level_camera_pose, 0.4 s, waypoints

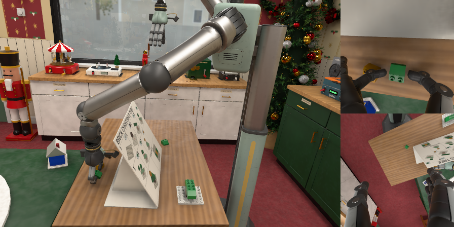R -50 95 1253, 0 100 0, -24 0 -97, 126, tips 0 -75 145, 23 74 147, 0 74 147, -23 74 147. L -270 614 823, 1 98 18, -5 18 -98, 42, tips 0 30 129, 23 -102 129, 0 -29 131, -23 -103 129. Base. Camera 621, 2 36 93, 100 -6 0
R488524563500600500476500403126t500500500i500500500m500500500r500500500 L433653456501598518495518402042t500500500i500500500m500500500r500500500 B500500500

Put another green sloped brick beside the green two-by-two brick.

L432654456501598518495518402022t500489500m500511500
